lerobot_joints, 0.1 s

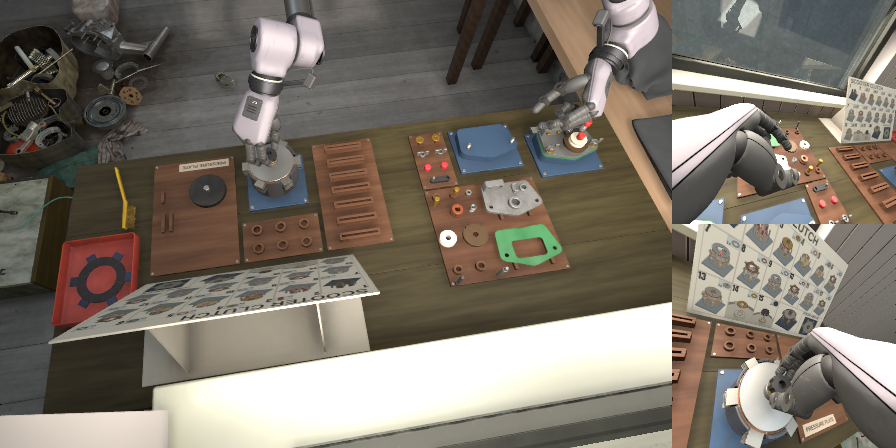R joints -24 4 107 -21 -53 45, 334 -341 117, 2 1 -100, 83 -56 1, 23, tips 15 26 125, 22 63 126, 5 64 126, -12 43 56, -28 40 51. L joints -21 26 111 71 -45 6, 376 217 185, 0 -78 -62, -100 0 0, 16, tips 15 -25 124, 22 -68 126, 5 -43 74, -11 -40 66, -27 -38 59. Torso joints 684. Base. Camera 836 -268 814, -41 6 -91, 14 99 0
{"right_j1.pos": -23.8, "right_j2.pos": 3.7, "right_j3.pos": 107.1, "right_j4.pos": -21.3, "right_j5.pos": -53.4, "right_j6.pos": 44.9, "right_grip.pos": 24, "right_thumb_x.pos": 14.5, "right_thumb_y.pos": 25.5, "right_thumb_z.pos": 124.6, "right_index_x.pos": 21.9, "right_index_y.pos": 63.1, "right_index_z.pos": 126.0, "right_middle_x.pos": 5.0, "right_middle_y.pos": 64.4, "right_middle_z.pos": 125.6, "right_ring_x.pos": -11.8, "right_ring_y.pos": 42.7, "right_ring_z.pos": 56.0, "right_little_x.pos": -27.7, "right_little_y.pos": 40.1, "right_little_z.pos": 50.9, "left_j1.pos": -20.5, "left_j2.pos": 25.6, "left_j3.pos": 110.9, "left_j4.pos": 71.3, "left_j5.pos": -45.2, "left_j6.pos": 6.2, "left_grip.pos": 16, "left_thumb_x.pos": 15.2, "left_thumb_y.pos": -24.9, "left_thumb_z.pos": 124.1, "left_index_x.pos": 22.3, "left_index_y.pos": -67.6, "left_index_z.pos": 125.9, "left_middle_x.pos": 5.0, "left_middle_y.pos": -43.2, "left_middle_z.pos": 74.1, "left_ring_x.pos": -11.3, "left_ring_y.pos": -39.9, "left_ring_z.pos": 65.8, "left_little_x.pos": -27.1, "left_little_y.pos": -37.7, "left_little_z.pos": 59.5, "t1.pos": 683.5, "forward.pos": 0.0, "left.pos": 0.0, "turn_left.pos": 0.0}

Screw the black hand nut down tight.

{"right_j1.pos": -18.5, "right_j2.pos": -2.8, "right_j3.pos": 101.5, "right_j4.pos": -37.8, "right_j5.pos": -65.8, "right_j6.pos": 69.9, "right_grip.pos": 9, "right_thumb_x.pos": 16.8, "right_thumb_y.pos": 45.1, "right_thumb_z.pos": 119.7, "right_index_x.pos": 20.9, "right_index_y.pos": 51.4, "right_index_z.pos": 122.2, "right_middle_x.pos": 5.0, "right_middle_y.pos": 55.5, "right_middle_z.pos": 122.4, "right_ring_x.pos": -11.6, "right_ring_y.pos": 42.8, "right_ring_z.pos": 56.0, "right_little_x.pos": -27.5, "right_little_y.pos": 40.2, "right_little_z.pos": 51.0, "left_j1.pos": -20.5, "left_j2.pos": 25.6, "left_j3.pos": 110.9, "left_j4.pos": 71.4, "left_j5.pos": -45.2, "left_j6.pos": 6.2, "left_grip.pos": 16, "left_thumb_x.pos": 15.3, "left_thumb_y.pos": -25.0, "left_thumb_z.pos": 124.2, "left_index_x.pos": 21.7, "left_index_y.pos": -67.8, "left_index_z.pos": 125.9, "left_middle_x.pos": 5.0, "left_middle_y.pos": -43.3, "left_middle_z.pos": 74.2, "left_ring_x.pos": -11.4, "left_ring_y.pos": -39.9, "left_ring_z.pos": 65.9, "left_little_x.pos": -27.4, "left_little_y.pos": -37.8, "left_little_z.pos": 58.9, "t1.pos": 683.7, "forward.pos": -0.1, "left.pos": -0.1, "turn_left.pos": 0.0}
